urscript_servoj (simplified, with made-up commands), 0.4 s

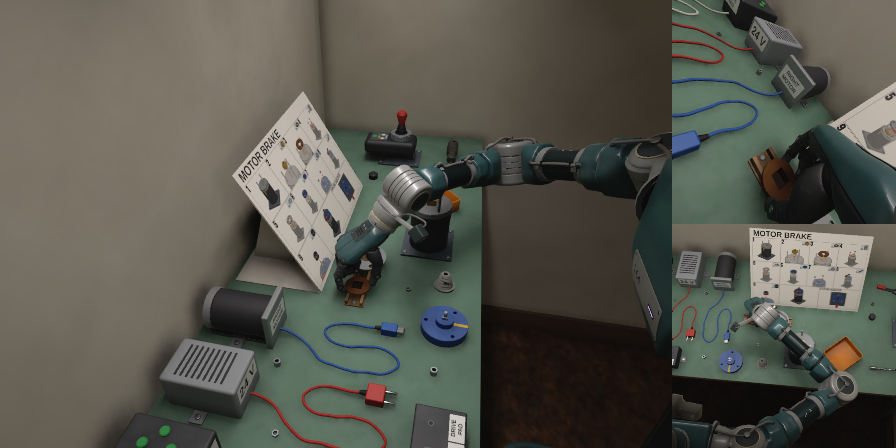R joints 55 46 -59 110 54 -67 26, 551 -89 23, 0 1 -100, 86 51 0, 29, tips 15 16 124, 15 77 125, 7 44 69, -9 40 61, -21 39 55. Torso joints 615. Base. Camera 387 577 682, 23 -77 -59, -96 -26 -4
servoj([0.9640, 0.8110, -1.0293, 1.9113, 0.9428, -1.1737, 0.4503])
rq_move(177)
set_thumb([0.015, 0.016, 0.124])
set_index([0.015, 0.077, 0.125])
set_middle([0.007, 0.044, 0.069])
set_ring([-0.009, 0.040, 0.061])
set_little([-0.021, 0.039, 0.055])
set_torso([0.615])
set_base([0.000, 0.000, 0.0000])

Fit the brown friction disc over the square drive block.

servoj([0.9764, 0.8119, -1.0235, 1.9172, 0.9545, -1.1883, 0.4516])
rq_move(216)
set_thumb([0.016, 0.028, 0.122])
set_index([0.016, 0.065, 0.123])
set_middle([0.007, 0.044, 0.064])
set_ring([-0.010, 0.041, 0.058])
set_little([-0.021, 0.040, 0.052])
